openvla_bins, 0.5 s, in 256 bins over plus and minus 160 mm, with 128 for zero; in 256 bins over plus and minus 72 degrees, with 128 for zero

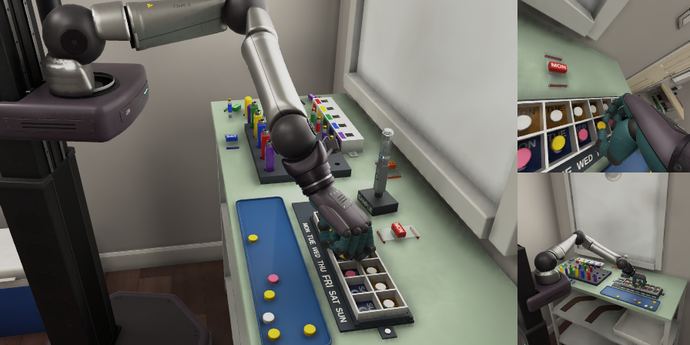R 152 153 812, -4 92 39, 81 25 -53, 4, tips 18 32 106, 18 60 109, 7 44 68, -10 41 60, -22 40 54. Base. Camera 571, -1 -86 -51

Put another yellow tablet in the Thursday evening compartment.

128 128 128 128 128 128 46 128 121 129 127 136 128 128 128 132 128 128 129 129 127 130 128 128 128
